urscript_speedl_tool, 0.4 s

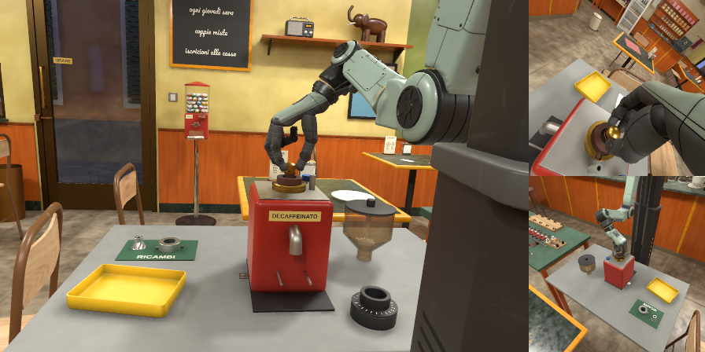R 67 136 794, 1 100 0, -100 0 -3, 20, tips 18 35 148, 31 74 150, 8 74 149, -13 51 68. Camera 418, 1 21 98, 100 -5 0

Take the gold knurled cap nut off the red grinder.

speedl(in_tool([0.000, 0.000, 0.001, -0.01, 0.01, 1.53]), a=5)
rq_move(185)
set_thumb([0.002, -0.007, 0.000])
set_index([0.000, 0.014, 0.000])
set_middle([0.000, 0.014, 0.000])
set_ring([0.000, -0.005, 0.022])
